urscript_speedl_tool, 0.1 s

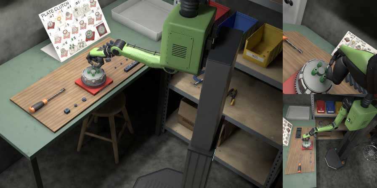R -208 1347 1631, -23 97 6, -84 -22 50, 0, tips 18 35 107, 19 56 108, 6 44 65, -10 42 58. Base. Camera 2317, 3 69 73, 100 -4 0

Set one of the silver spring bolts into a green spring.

speedl(in_tool([-0.004, -0.001, 0.002, 0.21, 0.00, 0.11]), a=5)
rq_move(255)
set_thumb([0.003, 0.013, -0.009])
set_index([0.000, 0.000, 0.000])
set_middle([0.000, 0.003, -0.012])
set_ring([0.000, 0.000, -0.012])
set_base([0.000, 0.000, 0.00])
